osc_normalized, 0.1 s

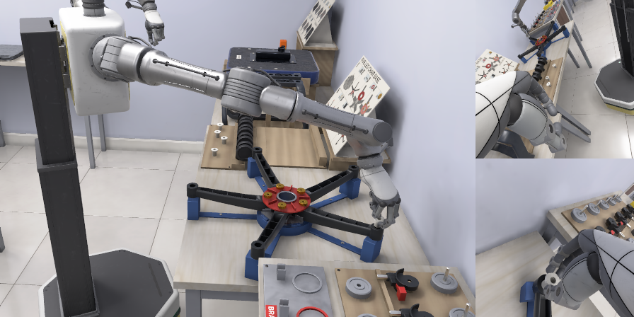R 660 -709 919, 9 15 -99, 2 -99 -15, 18, tips 16 34 134, 26 67 135, 6 69 135, -11 47 60. L 365 579 1093, 0 0 -100, -17 99 0, 4, tips 17 -36 122, 19 -66 124, 7 -47 80, -11 -43 71. Base. Camera -117 -1516 1620, 36 81 -46, 92 -38 4

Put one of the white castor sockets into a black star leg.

[-0.007, -0.009, -0.003, 0.000, 0.000, 0.000, 0.93, 0.000, 0.000, 0.000, 0.000, 0.000, 0.000, 0.000, 0.000, 0.000, 0.000, 0.000, 0.000, 0.000, 0.000, 0.000, 0.000, 0.000, 0.000, 0.93, 0.000, 0.000, 0.000, 0.000, 0.000, 0.000, 0.000, 0.000, 0.000, 0.000, 0.000, 0.000, 0.000, 0.000, 0.000]
